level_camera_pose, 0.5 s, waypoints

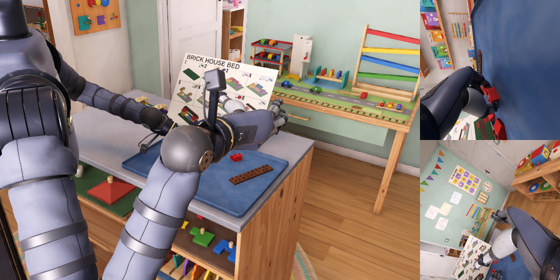R 77 247 623, 0 -3 100, 98 19 1, 96, tips 15 -12 123, 21 106 124, 4 106 125, -13 107 122, -28 104 102. L -11 623 1051, 62 64 45, -58 0 81, 15, tips 15 -25 124, 15 -66 125, 6 -43 72, -10 -41 64, -21 -40 58. Base. Camera 1421, 1 47 88, 100 -2 0
R519562406500497600598519501096t500500500i500500500m500500500r500500500l500500500 L497656513562564545442500581015t500500500i500500500m500500500r500500500l500500500 B500500500

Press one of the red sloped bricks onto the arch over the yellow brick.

L497649513562564545442500581000t502475493i504521492m500500494r500500496l500500497
